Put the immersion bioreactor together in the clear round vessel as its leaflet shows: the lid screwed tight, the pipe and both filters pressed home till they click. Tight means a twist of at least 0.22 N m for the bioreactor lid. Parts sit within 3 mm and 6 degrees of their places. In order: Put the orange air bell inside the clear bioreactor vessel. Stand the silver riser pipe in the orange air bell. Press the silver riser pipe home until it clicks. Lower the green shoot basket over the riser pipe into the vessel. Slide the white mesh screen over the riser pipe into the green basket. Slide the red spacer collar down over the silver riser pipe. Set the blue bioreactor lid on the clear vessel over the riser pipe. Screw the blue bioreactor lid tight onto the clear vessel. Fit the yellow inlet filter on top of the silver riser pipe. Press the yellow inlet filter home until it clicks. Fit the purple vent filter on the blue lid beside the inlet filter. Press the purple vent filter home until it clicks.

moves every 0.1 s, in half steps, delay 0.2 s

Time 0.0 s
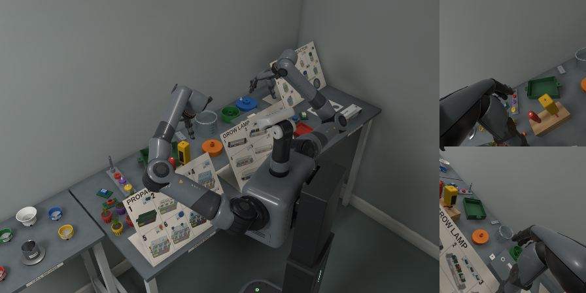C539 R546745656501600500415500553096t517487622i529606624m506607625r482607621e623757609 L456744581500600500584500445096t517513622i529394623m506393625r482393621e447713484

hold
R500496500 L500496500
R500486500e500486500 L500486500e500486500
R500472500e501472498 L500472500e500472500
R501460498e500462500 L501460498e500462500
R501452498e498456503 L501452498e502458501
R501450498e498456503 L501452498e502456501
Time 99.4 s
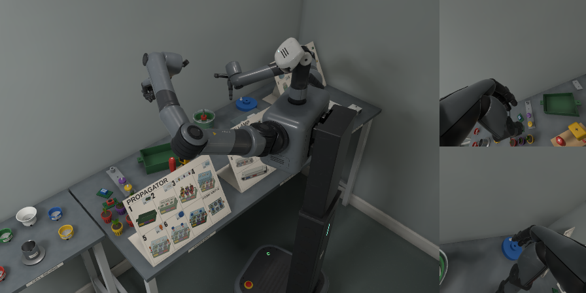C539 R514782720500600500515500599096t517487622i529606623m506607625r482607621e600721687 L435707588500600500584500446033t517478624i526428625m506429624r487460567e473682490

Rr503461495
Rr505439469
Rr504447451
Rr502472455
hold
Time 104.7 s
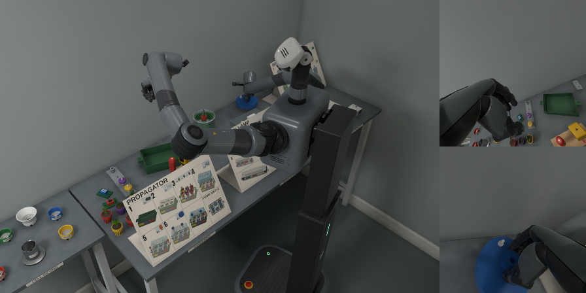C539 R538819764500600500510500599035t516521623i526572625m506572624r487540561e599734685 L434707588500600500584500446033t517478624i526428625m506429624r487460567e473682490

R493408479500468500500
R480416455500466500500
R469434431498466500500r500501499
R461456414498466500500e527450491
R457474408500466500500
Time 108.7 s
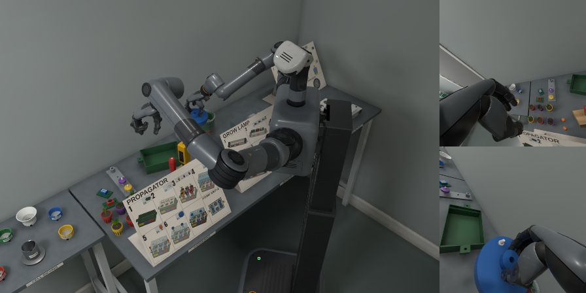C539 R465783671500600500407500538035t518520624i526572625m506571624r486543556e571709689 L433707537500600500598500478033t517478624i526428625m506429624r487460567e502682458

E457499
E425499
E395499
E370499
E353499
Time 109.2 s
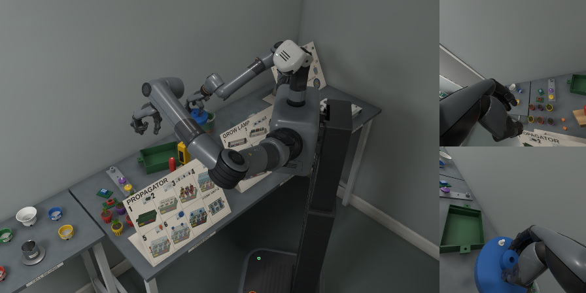C539 R465783671500600500407500538035t517520624i526572625m506572624r486543556e571709689 L433707537500600500598500478033t517478624i526428625m506429624r487460567e502682458

E344499
E345499
E356499
L500500500 E374499
E400499
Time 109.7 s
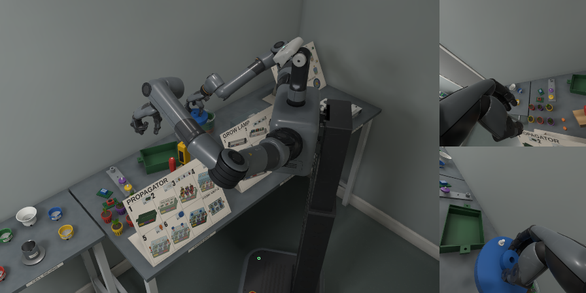C539 R465783671500600500407500538035t517520624i526572625m506572624r486543556e571709689 L433707537500600500598500478033t517478624i526428625m506429624r487460567e502682458

E433499
hold
hold
hold
hold
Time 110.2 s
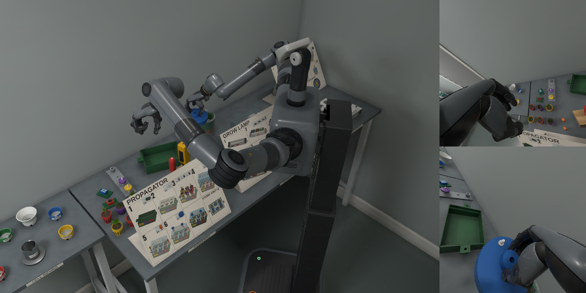C539 R465783671500600500407500538035t517520624i526572625m506572624r486543556e571709689 L433707537500600500598500478033t517478624i526428625m506429624r487460567e502682458

hold
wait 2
R506496523
R514494548
R520492564498502499500
R522492572t502527493i499486497
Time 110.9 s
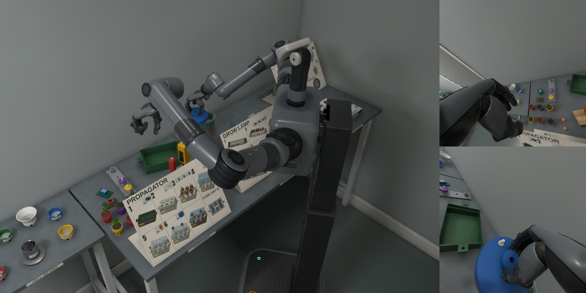C539 R466782675500600500407500538035t517520624i526572625m506572624r486543556e572708689 L433707537500600500598500478033t517478624i526428625m506429624r487460567e502682458

R523490577
R524490580500502500500
R522494576
R519502565498502499500
R513520542
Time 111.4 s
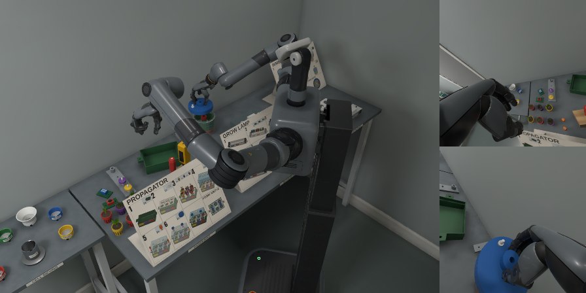C539 R472780695500600499408501539035t517520624i526572625m506572624r486543556e578699687 L433707537500600500598500478033t517478624i526428625m506429624r487460567e502682458

R507534522
R502526508
hold
hold
R501498498
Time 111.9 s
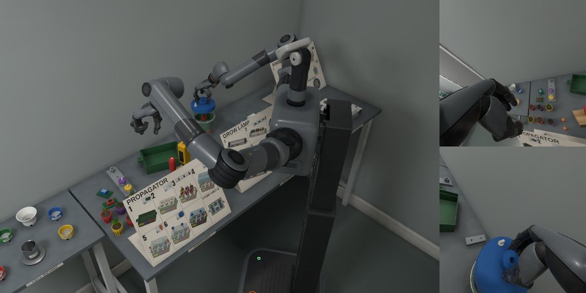C539 R474786704501600498408501540035t517520624i526572625m506572624r486543556e578700687 L433707537500600500598500478033t517478624i526428625m506429624r487460567e502682458

R501502498
R502512501501500503500
R502522501
R502528501501500503500
R502528501
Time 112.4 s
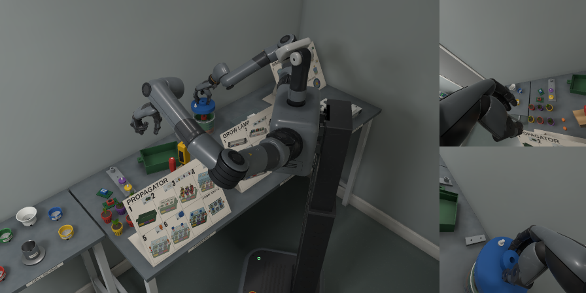C539 R474787704500600499408500540035t517520624i526572625m506572624r486543556e578701688 L433707537500600500598500478033t517478624i526428625m506429624r487460567e502682458

R502528501
R500526500
R499522497
R500518500
R500516500
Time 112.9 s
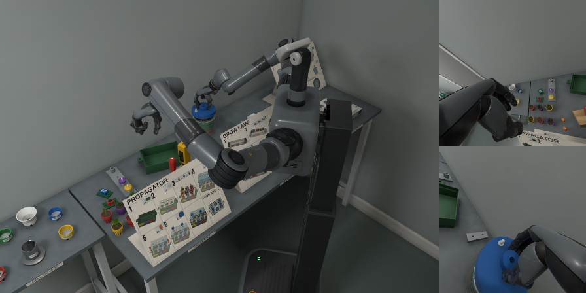C539 R474795704499600499408499540035t517520624i526572625m506572624r486543556e577706688 L433707537500600500598500478033t517478624i526428625m506429624r487460567e502682458

R500514500
R500514500
R500516500
R500516500
R500512500
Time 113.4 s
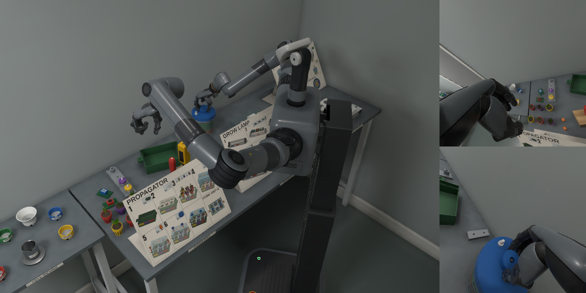C539 R474799704499600499408499540035t516520624i526572625m506572624r486543556e577709689 L433707537500600500598500478033t517478624i526428625m506429624r487460567e502682458

R500512500
R500510500
R501508498
hold
hold
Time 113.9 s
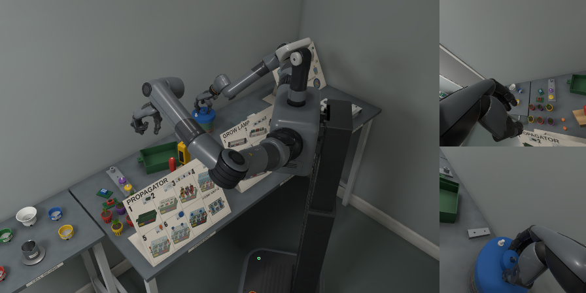C539 R474802704499600499408499540035t516521624i526572625m506572624r486543556e576711689 L433707537500600500598500478033t517478624i526428625m506429624r487460567e502682458

R501514498t505533489i499483495m500485495
R503520499500504500500t505535488i499482495m500484495
R502522501500528500500
R502522501498554499500t506535488i499481495e496528499
R502522501498576499500t504534488m500484494e483538501
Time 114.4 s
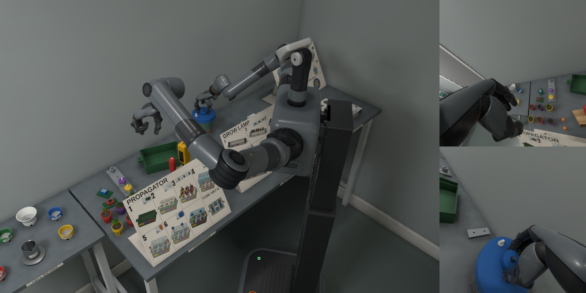C539 R474802704498600499410499543035t516521623i526572625m506572624r486543556e576712689 L434707537500600500598500478033t517478624i526428625m506429624r487460567e502682458

R502522501500588500500
R503522502500594500500
R503520502498596499500
R506520502498596499500
R507520500499592497500e437558480
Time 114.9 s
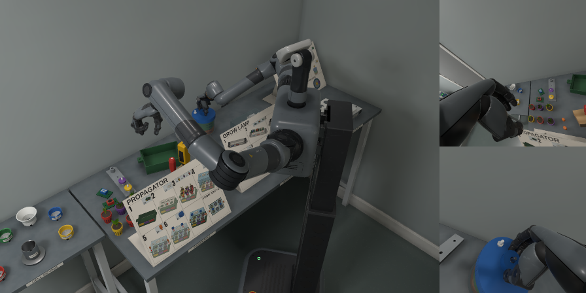C539 R474802704498600500465499594035t514521623i526572625m506572624r486543556e570722689 L433707536500600500598500478033t517478624i526428625m506429624r487460567e502683458

R507520500499582497500e440546478 L498500506
R507520500499568497500
R508520498499540497500
hold
hold
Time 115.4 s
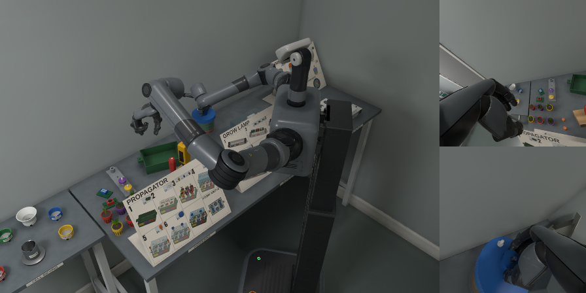C539 R474802704498600502536499593035t515521623i526572625m506572624r486543556e555735684 L433707537500600500598500478033t517478624i526428625m506429624r487460567e502682458

hold
R507512500t503527493i499486497m500488497
R507502500t501509498i500495499m500496499
R506498502t500499500i500501500m500501500
R504494501t500499500i500501500
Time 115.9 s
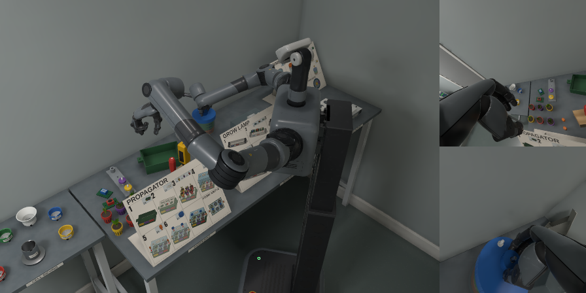C539 R474802704498600502538499592035t515521623i526572625m506572624r486543556e554736684 L433707537500600500598500478033t517478624i526428625m506429624r487460567e502682458

R501486498t500499500i500502500m500502500 L501498498
R499478497500498500500t500499500i500502500m500502500
R499474497500484500500t500495500i501506500m500506500r500499502 L502500497
R500476500500466500500t501495500i501506500m500507500r500499505
R499486502500438500500i500504500m500504500r500499506
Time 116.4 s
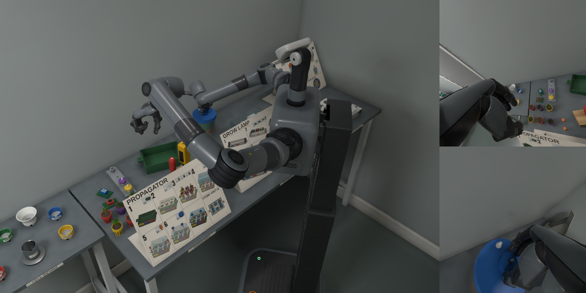C539 R475799704499600501536499593041t515518623i526575625m506574624r486543556e555735684 L433707537500600500598500478033t517478624i526428625m506429624r487460567e502682458

R498492503500412500500t501499500r500499505e568440521
R499498502498400499500r500499505e566428517
R498498499498396499500t501501500r500499504
R499500497500396500500r500499504
R498500499500398500500
